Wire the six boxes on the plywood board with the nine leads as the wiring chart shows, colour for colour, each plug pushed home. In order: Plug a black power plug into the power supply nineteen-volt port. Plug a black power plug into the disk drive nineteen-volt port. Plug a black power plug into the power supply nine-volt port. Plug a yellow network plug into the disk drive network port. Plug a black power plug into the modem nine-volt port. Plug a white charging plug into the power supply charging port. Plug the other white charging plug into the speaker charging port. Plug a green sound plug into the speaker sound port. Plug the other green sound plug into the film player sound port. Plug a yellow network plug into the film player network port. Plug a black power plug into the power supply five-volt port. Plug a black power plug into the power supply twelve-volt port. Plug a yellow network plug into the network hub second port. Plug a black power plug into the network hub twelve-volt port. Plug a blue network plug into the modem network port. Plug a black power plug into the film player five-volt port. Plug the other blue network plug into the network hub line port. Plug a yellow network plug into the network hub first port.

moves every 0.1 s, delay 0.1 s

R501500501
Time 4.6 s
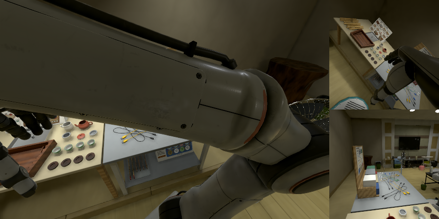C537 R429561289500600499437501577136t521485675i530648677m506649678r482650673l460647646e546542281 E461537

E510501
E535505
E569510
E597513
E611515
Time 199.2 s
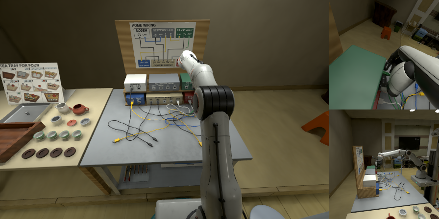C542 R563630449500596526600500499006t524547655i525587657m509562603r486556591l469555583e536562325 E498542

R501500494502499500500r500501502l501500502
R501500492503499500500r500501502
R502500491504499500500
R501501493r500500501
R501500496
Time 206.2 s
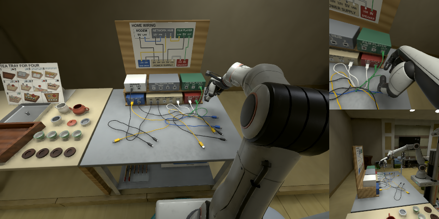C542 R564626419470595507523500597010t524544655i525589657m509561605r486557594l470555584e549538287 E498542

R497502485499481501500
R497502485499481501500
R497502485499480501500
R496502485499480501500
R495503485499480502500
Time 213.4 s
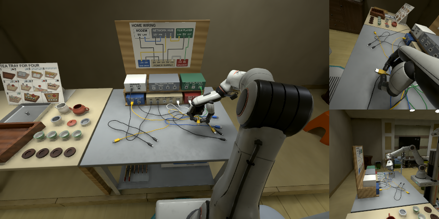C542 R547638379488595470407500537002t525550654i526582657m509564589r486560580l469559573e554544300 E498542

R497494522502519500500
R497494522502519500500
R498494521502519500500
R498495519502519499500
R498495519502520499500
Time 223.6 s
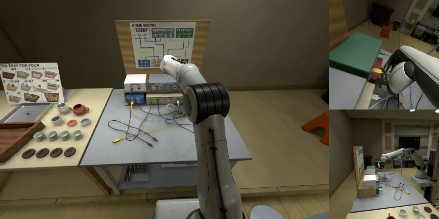C542 R540631440501595531600500496000t524554654i526575657m509562597r486558587l470557578e528555317 E498542

R501499504m500500496r500501496l500501497
R500499505m500500496r500501496l500501497
R500499506
R500499506m500502498r500502498l500501498
R500499505
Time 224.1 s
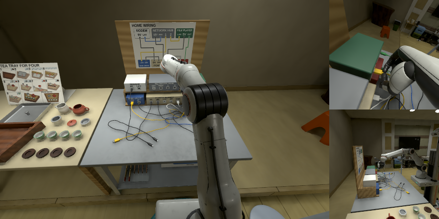C542 R540631442501595531600500496000t522554654i526575657m509562591r486559581l469559573e527557319 E498542

R500498506
hold
Rt503507497m500500499r499501499
R500498502t503504498i501496497m500500503r499499502l501499502
R500498498t503499500i500504499m500496506r500496505l502497507
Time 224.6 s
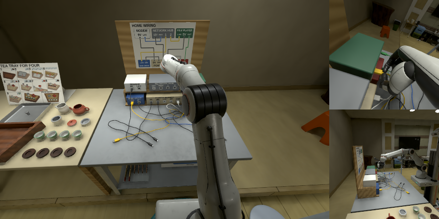C542 R540631443501595531600500496000t522554654i526575657m509564589r486561580l469560572e527557320 E498542

R500498497t502495501i499509500m499499513r500497512l502495509
R501498497i499509500m499499511r500498510l501497509
R501498498t501495501i499506501
Ri500501500m500500503r500500503
Rm500501503r500500502l500500502
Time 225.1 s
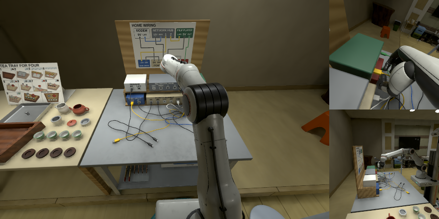C542 R540630442501595531600500496003t524549655i525585657m509561603r486557592l470555583e528556318 E498542

Ri500499500l500500501
hold
Rt500501499
R501495497
R501488493
R501485484t500501500
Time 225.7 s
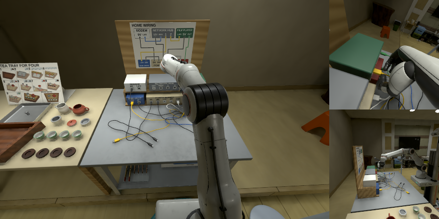C542 R540629441501595531600500496004t525548654i526585657m509562605r486557594l470555585e528555316 E498542

R501488473
R502492464500504500500t500495501i499505500
R502495459499511500500t500495500
R502498457499516500500
R504500458499519500500
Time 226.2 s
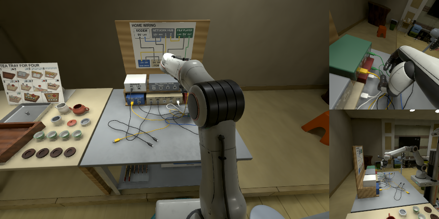C542 R541625426503595532599500489009t525545655i525589657m509562606r486557594l470555585e529547306 E498542

R508502459499520500500
R511505460499520500500
R514507461498520500500
R517507462498520500500
R519509464499520500500
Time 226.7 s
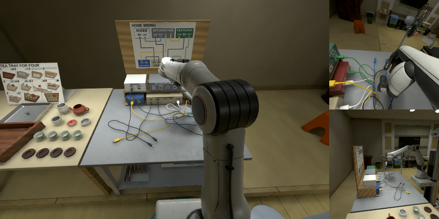C542 R547627403515595528588501452011t525544654i525590657m509562606r486557594l470555585e531542298 E498542

R521510465499520500500
R522511465498520500500
R523511467498520500500
R524511467499521500500
R524511468499520500500
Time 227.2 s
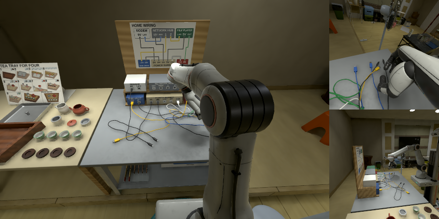C542 R559633384523595521565501424011t525544654i525590657m509562606r486557594l470555585e534541296 E498542

R524512468499520500500
R523513468499520500500
R521516470499519500500
R521521472499519500500
R516526478499519500500
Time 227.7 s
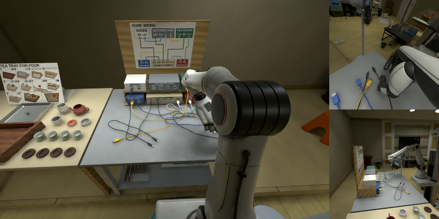C542 R571641367529595511534501406011t525544654i525590657m509562606r486557594l470555585e539541295 E498542

R510528486499517500500
R505522493499511500500
R502510497500505501500
hold
hold
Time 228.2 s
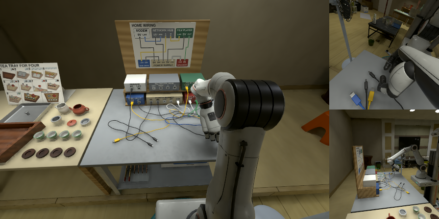C542 R575651362531595504513500401011t525544654i525590657m509562606r486557594l470555585e542543301 E498542

hold
R508504501501499500500
R516509502
R519513502502498500500
R518515502
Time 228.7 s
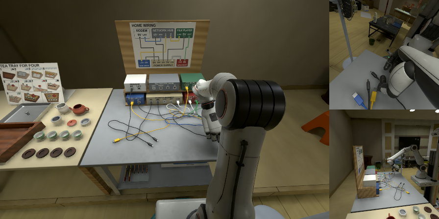C542 R579654363530595505514501401011t525544654i525590657m509562606r486557594l470555585e543544302 E498542

R513516501502498500500
R508515500
R504512500
R501509500
R500505499
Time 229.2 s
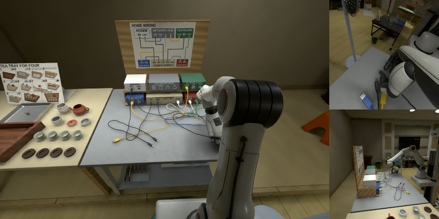C542 R585662364530595508516503401011t525544654i525590657m509562606r486557594l470555585e545546305 E498542

hold
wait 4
R500500499
hold
R500501499
hold
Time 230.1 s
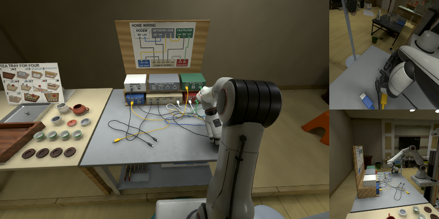C542 R584663364530595508516503401011t525544654i525590657m509562606r486557594l470555585e545546305 E498542

hold
R500500497499503500500
R499500495498506500500
R499500494498508500500
R499500494498508500500t499505500i500497499
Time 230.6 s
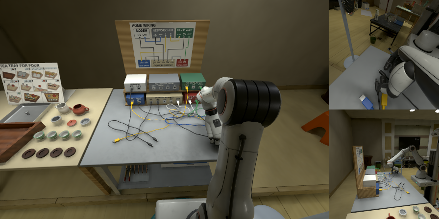C542 R584663363530595506512502401011t525544654i525590657m509562606r486557594l470555585e545546306 E498542

R500500496498506500500t500508500i501494499
R500500498i500495500
R500500500500500500500t500503500i500495500
Rt500501500i500495500
Rt500501500i501495500
